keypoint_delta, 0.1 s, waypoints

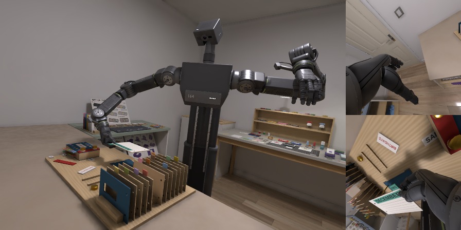R -272 277 886, 85 10 -52, -10 99 3, 0, tips 12 37 103, 19 46 105, 5 46 104, -8 35 47, -18 35 43. L 428 -19 609, 0 100 0, 29 0 96, 81, tips 13 10 103, 18 -89 104, 3 -90 105, -11 -90 102, -24 -88 86. Base. Camera 400, 1 12 99, 99 -10 0

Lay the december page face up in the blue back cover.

R501515502500501501500501502t507537472i495478488m499480487r500500500l500500500 L500500500 B500501500
